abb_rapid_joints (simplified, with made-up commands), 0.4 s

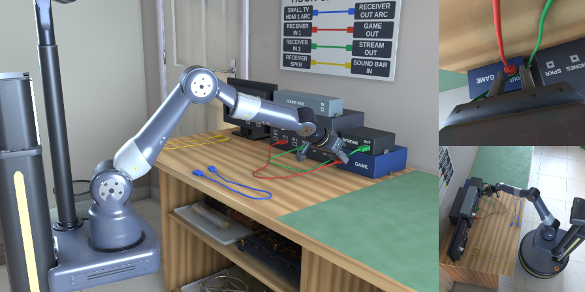R joints 11 48 58 35 31 -46, 781 -73 45, 74 15 -65, -21 98 -1, 32. Torso joints 275. Base. Camera -114 -1179 478, 38 89 -27, 92 -40 -1
MoveAbsJ [11.0,48.2,58.3,34.6,31.1,-46.3], v10, fine, tool0;
g_MoveTo 32.4;
Set_torso [275.2];
Set_base [0.0,0.0,0.0];

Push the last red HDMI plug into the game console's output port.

MoveAbsJ [11.8,44.8,63.1,36.8,30.4,-49.1], v60, fine, tool0;
g_MoveTo 32.6;
Set_base [0.2,0.0,0.0];
